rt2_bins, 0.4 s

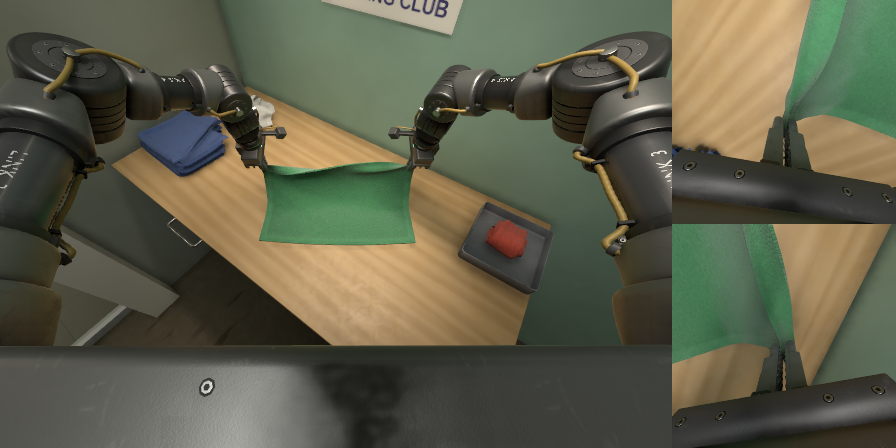R 694 -238 981, 26 1 -97, 97 -1 26, 6. L 697 229 982, 26 0 -97, -97 0 -26, 4. Base. Head 0 57. Camera 120 0 1534, 54 0 -84, 0 -100 0

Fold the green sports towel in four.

0 125 128 126 128 125 128 239 126 128 126 128 124 128 251 128 128 128 128 128
